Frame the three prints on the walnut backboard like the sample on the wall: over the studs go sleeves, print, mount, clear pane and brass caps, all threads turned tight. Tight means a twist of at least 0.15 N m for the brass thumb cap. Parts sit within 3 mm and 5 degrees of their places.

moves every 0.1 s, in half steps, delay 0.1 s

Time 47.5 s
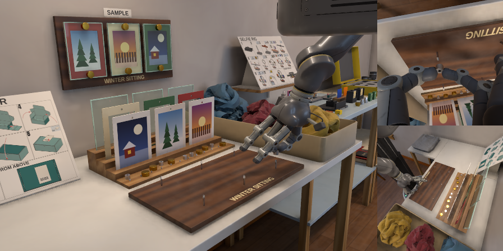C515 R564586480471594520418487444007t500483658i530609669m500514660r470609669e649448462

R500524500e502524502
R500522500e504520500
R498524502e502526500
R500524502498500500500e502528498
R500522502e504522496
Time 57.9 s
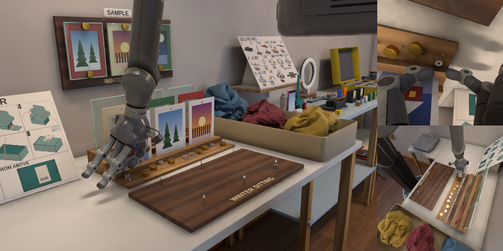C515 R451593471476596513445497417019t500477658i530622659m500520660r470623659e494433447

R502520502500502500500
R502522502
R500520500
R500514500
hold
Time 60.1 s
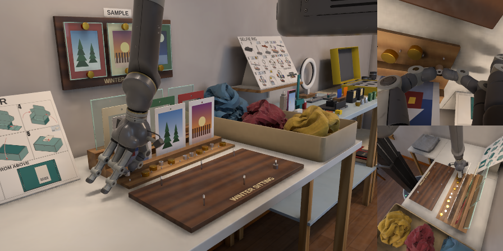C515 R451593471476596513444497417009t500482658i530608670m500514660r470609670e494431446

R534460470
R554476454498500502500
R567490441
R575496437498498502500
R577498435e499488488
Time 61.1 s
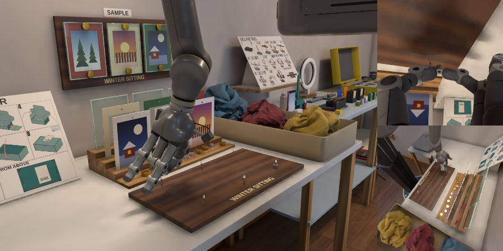C515 R486584442472596509445492417009t500482658i530608670m500514660r470606671e493420437

R575500439
R570498443498500502500
R556498452
R539500467498498500500
R521502482498498500500
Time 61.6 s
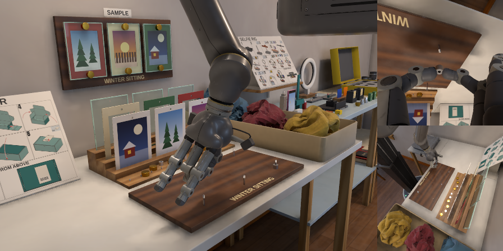C515 R505584427471595507446489416009t500482658i530608670m500514660r470606671e490427436

R507500492
R502500498
hold
hold
R502508502
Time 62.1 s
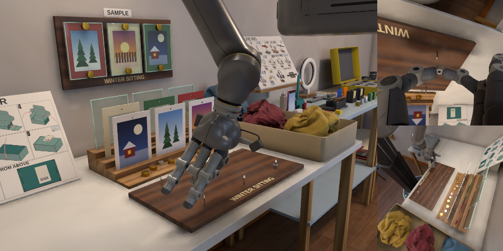C515 R506584425471595506447489416009t500482658i530608670m500514660r470606671e490428436

R502518502502500498500
R502524500504498498500
R500524498
R500522498502500500500e494526502
R500520502
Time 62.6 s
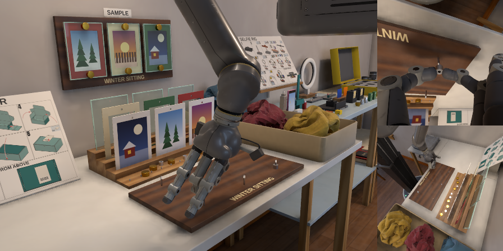C515 R507591425471595508447491416009t500482658i530608670m500514660r470606671e487434435

R500524502
R500526500
R500522498
R500516500
hold
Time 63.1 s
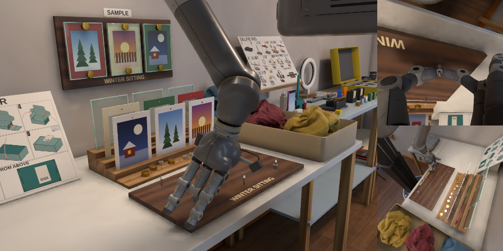C515 R507596425471595508447491416008t500482658i530608670m500514660r470606671e486441435

R500502500
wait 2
Ri500504497m500497499r500505497
R500502500t500501500i500501499m500499500r500502499
Rt500499500i500501500m500501500r500501500
Rt500497500m500502500r500499501
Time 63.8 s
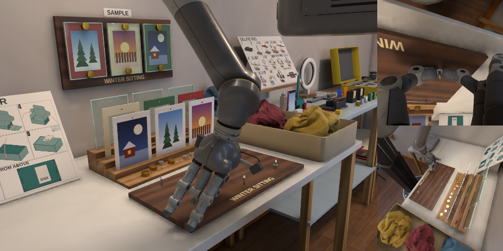C515 R507597425471595508447491416009t500482658i530606672m500514660r470608670e486442435

Rt500496500m500504500
Rt500495500i500507495m500506500r500506496
Rt500497500i500512491r500510493
R500490500i500512491
R500478502i500511491r500507495
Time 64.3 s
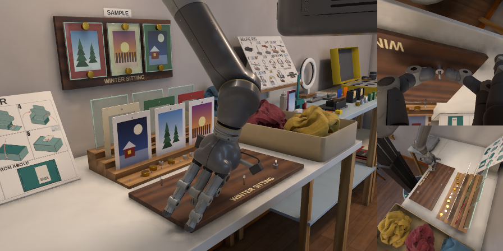C515 R507597425471595508447491416019t500478658i530615665m500520660r470613667e486441435

R501466512i500507494r500506495
R504458526r500505496
R506464553r500505496
R510480579498502500500i500501499r500505496
R511492597498504502500i500501499r500505495
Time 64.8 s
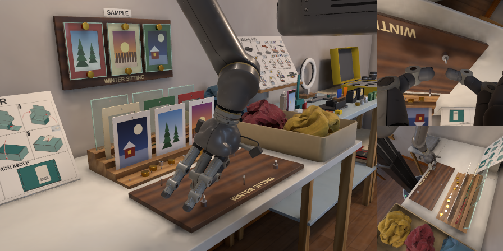C515 R508587434471595508447491416020t500477658i530624658m500520660r470620661e492430443

R512498605498504502500r500504496e558480582
R512500607r500504496
R512500607498502500500
R510500607498504500500
R512500605498504502500
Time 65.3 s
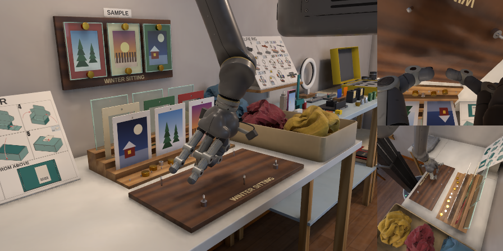C515 R510587463471595507445489417020t500477658i530624657m500520660r470621661e509425463

R512500605498504502500
R512498605
R510498605498502500500
R510500607498504502500
R512500607498504502500e579506548
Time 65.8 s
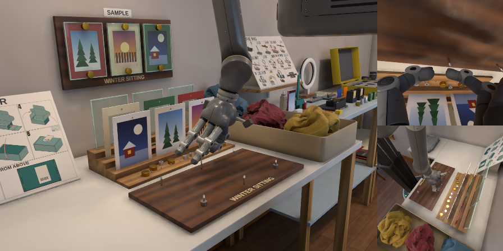C515 R513587493470595506442487419020t500477658i530625657m500520660r470621661e529424479

R512498605e548510530
R512498605498502500500e523520518
R511500603e511528515
R511502603e501534512
R511502603e495544512
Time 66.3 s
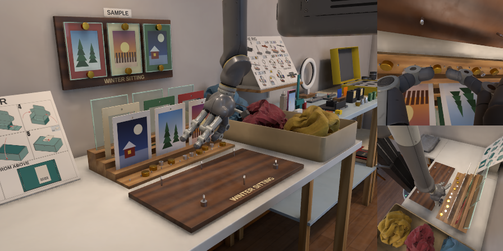C515 R517587523469595505441485421020t500477658i530625657m500520660r470621660e536430485

R510510587e497548512
R507518565e501548512
R505524538e503540510
R503522516e505528508
R500516502e504514504
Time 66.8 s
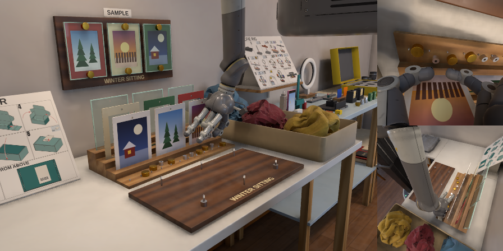C515 R519591541470595504441485421020t500477658i530625657m500520660r470621660e536442487

R498506500e500504500
hold
hold
hold
R500506498500500502500
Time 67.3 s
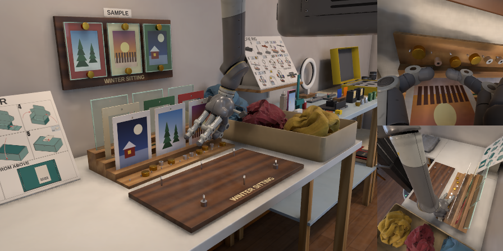C515 R519593541470595505441485421020t500477658i530625657m500520660r470621660e536442487

R500512498
R502518500
R502522500
R500520500
R500512500
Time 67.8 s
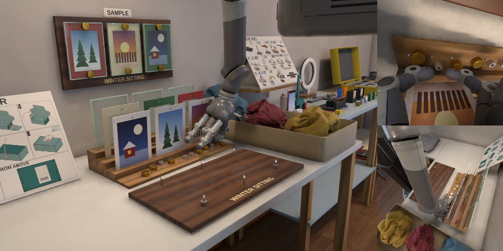C515 R519597541469595505441484421020t500477658i530625657m500520660r470621660e537447488

R500506500
hold
hold
hold
Rt500505500m500495500r500504496
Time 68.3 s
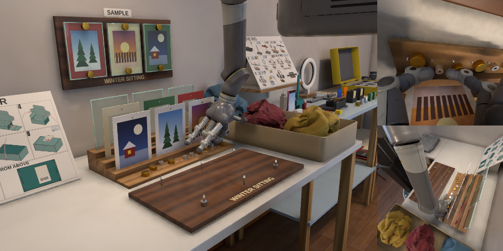C515 R519598541469595505441484421020t500477658i530625657m500520660r470621660e537447488

hold
Rt500505500m500495500
Rt500504500m500495500
Rt500503500m500495500
Rt500503500m500495500
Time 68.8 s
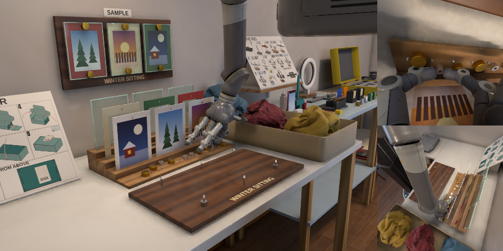C515 R519598541469595505441484421008t500482658i530625657m500514660r470620661e537447488

Rt500500499i500499501m500498499r500504496
Rt500501498i500494505m500496497r500501500
R500500500i500493506r500497502
R500496500t500504498i500492506m500495498r500496503
R500484500t500503499i500492506m500497499r500494505
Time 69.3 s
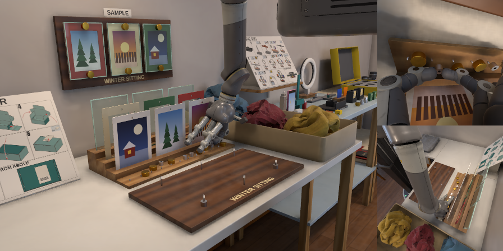C515 R519598541469595505441484421008t500482658i530618662m500513660r470617663e537447488

R500468500i500493505r500493505
R502454494i500494504r500496502
R509450483r500501499
R519458463r500499500
R530472442500502498500
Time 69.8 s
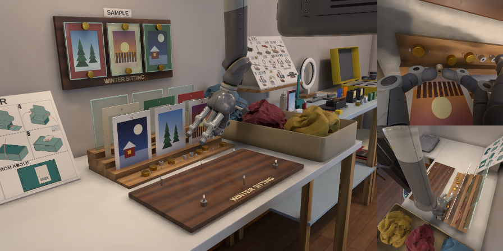C515 R521587537469595505441485421007t500482658i530610668m500513660r470613666e538434486

R537484429502502498500
R542492421
R544496419500500498500
R542498423502500498500
R533498436
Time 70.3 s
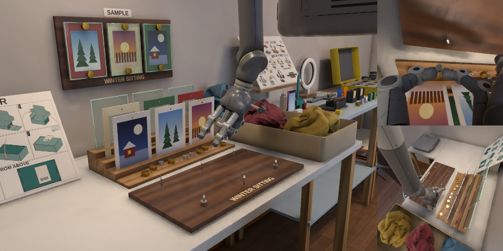C515 R533584516470595508439488422007t500482658i530610668m500513660r470610668e547423486

R521498457
R512500477
hold
hold
hold
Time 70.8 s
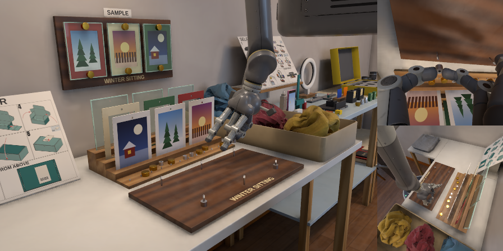C515 R536584510470595508439488421007t500482658i530610668m500513660r470610668e548421486

R500512498
R500524498
R500528500
R500528500
R502530498
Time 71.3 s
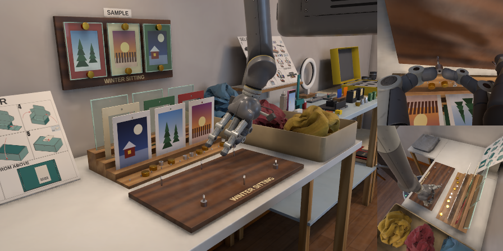C515 R536590510470595508439487421007t500482658i530610668m500513660r470610668e547427488

R500530500
R500526500
R500520500
R500512500
hold
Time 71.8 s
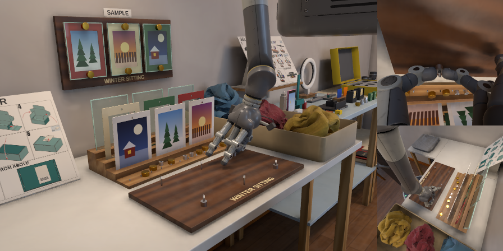C515 R536596510470595508439488421007t500483658i530610668m500513660r470610668e547433489

hold
R500500500t500502499
R500502500t500501500m500499500
Rt500499500m500501500
Rt500497500m500502500
Rt500496500m500504500
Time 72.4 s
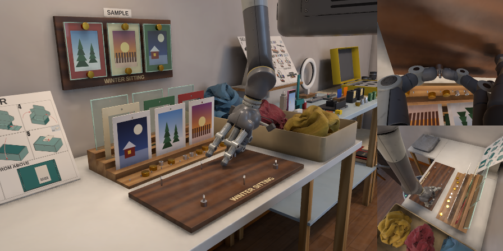C515 R536597510470595508439488421009t500482658i530610668m500514660r470610668e547433489

Rt500496500i500504497m500506500r500504497
Rt500498500i500509494r500509494
Ri500511492r500510493
R500498500i500510493r500509493
Ri500506495r500506495
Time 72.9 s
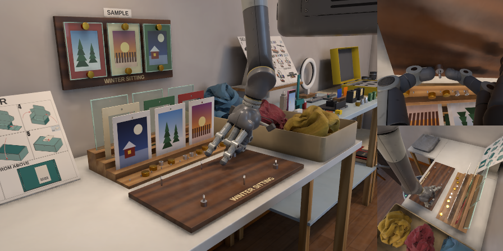C515 R536596510470595508439488421018t500479658i530620661m500520661r470620661e547433489

Ri500504497
Ri500502498r500503498
hold
Ri500501499
R500492500
R500480500
R492468501500498498500
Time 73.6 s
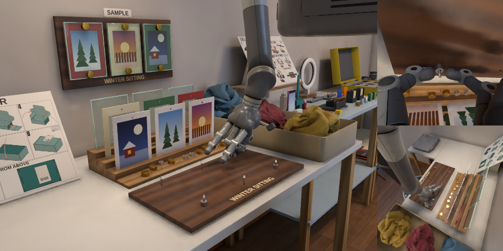C515 R536595510470595508439488421018t500478658i530625657m500520661r470625657e547431489

R480462505500494496500
R455466509501486492500
R433478513501478488500
R417490516501474486500
R412496518501474484500
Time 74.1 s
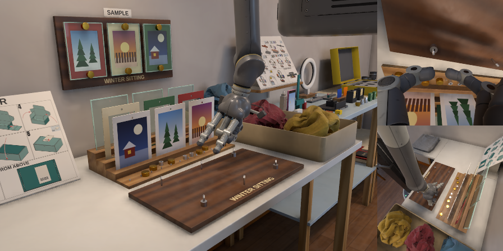C515 R524587512476597505450492414018t500478658i530625657m500520661r470625657e536425482

R412500518499476486500
R413504516499478488500
R425512515501486492500
R445520510500494496500
R469524506
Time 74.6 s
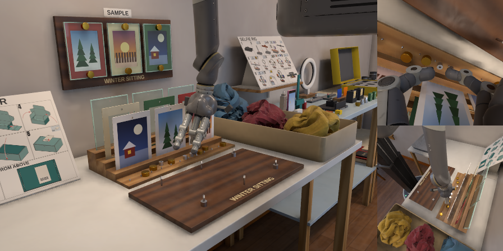C515 R502589516486599501466496406018t500478658i530625657m500520661r470625657e512434470

R488522503
R500514502
hold
R500500500
hold
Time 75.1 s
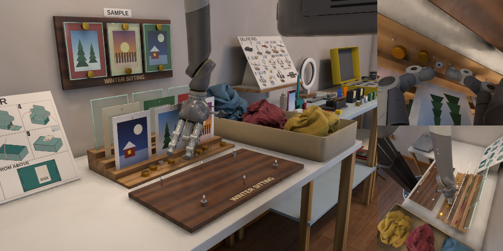C515 R499593517486599501467496406018t500478658i530625657m500520661r470625657e511437470

hold
R500506500500498500500
R502512500
R500518500
R500522500
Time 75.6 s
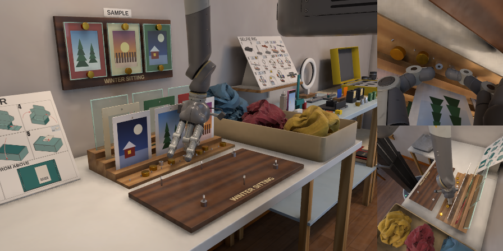C515 R499595517486599501467496406018t500478658i530625657m500520661r470625657e511439471

R500520498
R500514500
hold
hold
hold
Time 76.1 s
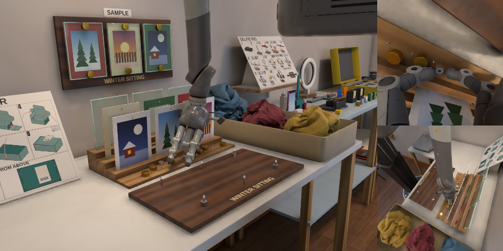C515 R499598517486599501467497406017t500479657i530625657m500520661r470625657e511442471

Rt500499501
Rt500503501m500495500
Rt500504501
Rt500504500m500494499
Rt500504500m500494500
Rt500499500m500499500
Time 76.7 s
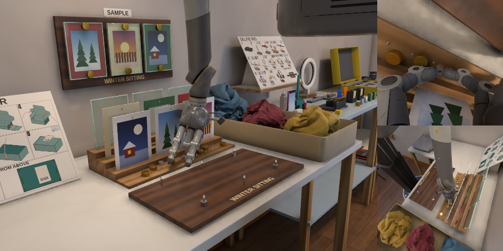C515 R499598517486599501467497406009t500482658i530625657m500515661r470625657e512442471

Rt500500499i500498502m500497498r500499501
Rt500501498i500493506m500496497r500495505
R500498500t500503499m500496498r500492507
R500492500t500502499i500493506m500497499
R500476500i500493505
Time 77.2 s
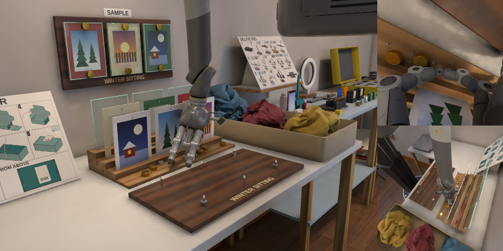C515 R500597517486599501467496406009t500482658i530618663m500514660r470618663e512441471

R500460498i500495504
R501450488i500498502
R506450472i500497502
R512464449i500500499
R515480429498500502500i500502498
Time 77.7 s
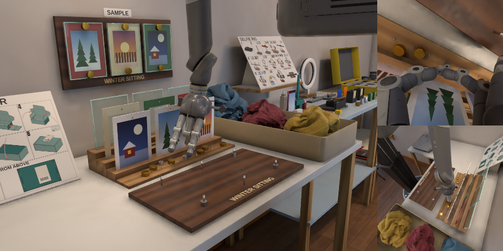C515 R501586510486599501467497406009t500482658i530610669m500514660r470617664e512428468

R518490417496500502500e531460510
R521494411494500502500
R518496415
R516498425496498502500
R512500445496498502500
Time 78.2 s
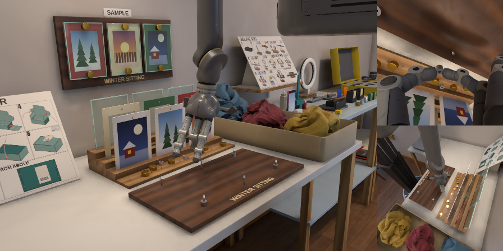C515 R506584488484599498468493406009t500482658i530611668m500514660r470617664e523418473

R509500463
R506500478
R503502490498500500500
hold
hold
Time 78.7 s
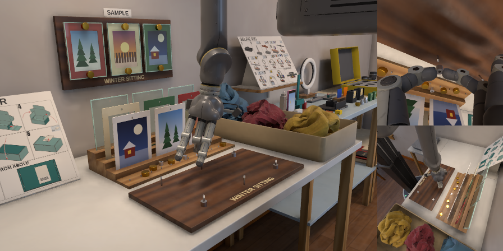C515 R507584482484599497468492406009t500482658i530611668m500514660r470617664e524418473

R500512500500498502500
R500522500502498506500e488524503
R500528502
R502526504502500504500
R500528500
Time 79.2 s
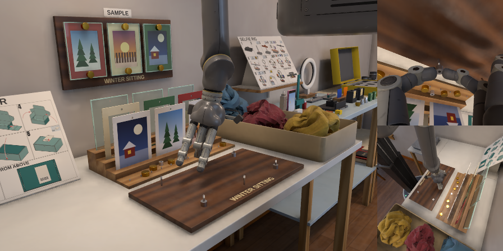C515 R507590483481598497469491405009t500482658i530611668m500514660r470617664e521424473

R500530498500500500500
R500528500
R500522500
R502512498
R500502500
